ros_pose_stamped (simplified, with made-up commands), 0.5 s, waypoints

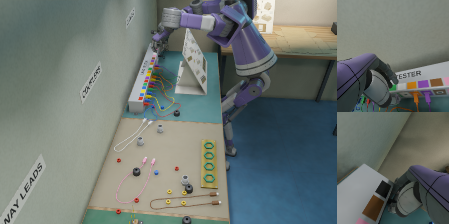R 571 -60 53, 5 2 -100, 37 -93 0, 7, tips 10 36 124, 23 56 125, 6 59 125, -10 43 56. L 453 222 179, 2 2 -100, -70 -71 -3, 20, tips 14 -29 125, 24 -65 125, 6 -64 125, -10 -40 66. Base. Camera -345 1706 966, 35 -71 -60, -90 -44 -1
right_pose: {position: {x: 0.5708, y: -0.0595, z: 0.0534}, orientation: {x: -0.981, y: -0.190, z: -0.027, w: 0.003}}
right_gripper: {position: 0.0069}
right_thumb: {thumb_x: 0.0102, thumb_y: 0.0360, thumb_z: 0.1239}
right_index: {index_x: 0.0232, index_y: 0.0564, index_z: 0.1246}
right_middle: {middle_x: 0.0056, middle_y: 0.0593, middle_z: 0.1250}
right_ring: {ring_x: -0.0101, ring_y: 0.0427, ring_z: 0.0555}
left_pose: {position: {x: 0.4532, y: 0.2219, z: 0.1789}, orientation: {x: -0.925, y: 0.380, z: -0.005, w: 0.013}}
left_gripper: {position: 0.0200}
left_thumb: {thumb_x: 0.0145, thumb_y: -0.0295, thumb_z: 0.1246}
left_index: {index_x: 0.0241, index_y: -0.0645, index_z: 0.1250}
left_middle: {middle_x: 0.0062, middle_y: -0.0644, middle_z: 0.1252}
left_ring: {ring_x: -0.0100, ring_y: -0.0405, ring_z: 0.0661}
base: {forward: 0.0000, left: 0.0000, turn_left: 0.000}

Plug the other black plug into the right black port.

right_pose: {position: {x: 0.5808, y: -0.0537, z: 0.0556}, orientation: {x: -0.981, y: -0.192, z: -0.002, w: 0.001}}
right_gripper: {position: 0.0000}
right_thumb: {thumb_x: 0.0180, thumb_y: 0.0630, thumb_z: 0.1119}
right_index: {index_x: 0.0213, index_y: 0.0457, index_z: 0.1201}
right_middle: {middle_x: 0.0056, middle_y: 0.0463, middle_z: 0.1190}
right_ring: {ring_x: -0.0100, ring_y: 0.0419, ring_z: 0.0560}
left_pose: {position: {x: 0.4543, y: 0.2227, z: 0.1781}, orientation: {x: -0.925, y: 0.379, z: -0.004, w: 0.013}}
left_gripper: {position: 0.0204}
left_thumb: {thumb_x: 0.0142, thumb_y: -0.0288, thumb_z: 0.1244}
left_middle: {middle_x: 0.0068, middle_y: -0.0650, middle_z: 0.1250}
left_ring: {ring_x: -0.0101, ring_y: -0.0405, ring_z: 0.0662}
